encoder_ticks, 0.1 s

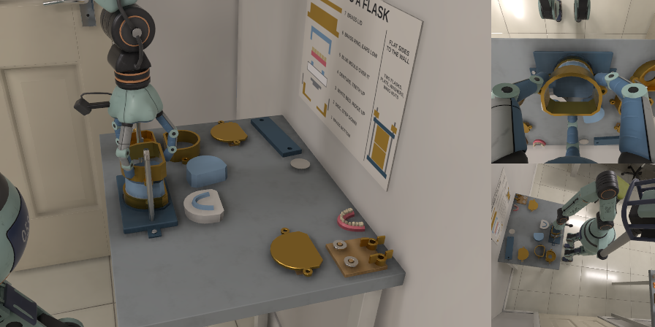R joints -10 12 140 -4 20 -48, 287 52 105, 0 0 -100, 48 88 0, 78, tips 0 -49 146, 39 22 147, -41 22 147. Torso joints 280. Base. Camera 245 -788 605, 24 82 -53, 96 -27 3
1937,2181,3646,2002,2278,1506,78,0,-49,146,39,22,147,-41,22,147,280,0,0,2048

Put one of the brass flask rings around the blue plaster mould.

1933,2189,3646,1999,2270,1516,64,0,-35,145,16,11,141,-17,11,141,280,0,0,2048
